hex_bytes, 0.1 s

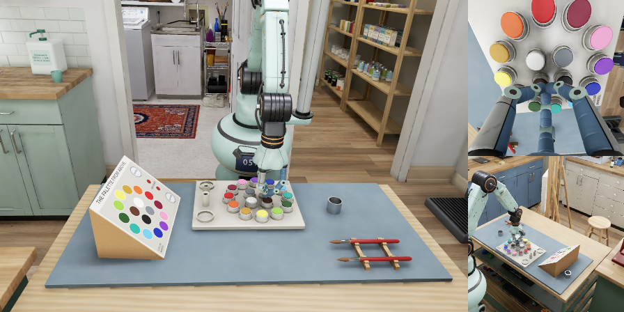R 110 525 810, 0 100 -1, 58 1 82, 0, tips 0 -8 145, 6 3 144, -6 3 144. Base. Camera 591, 1 45 89, 100 -3 0

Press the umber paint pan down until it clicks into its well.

83983B81F800800800F54800800800800800800800800800800800800
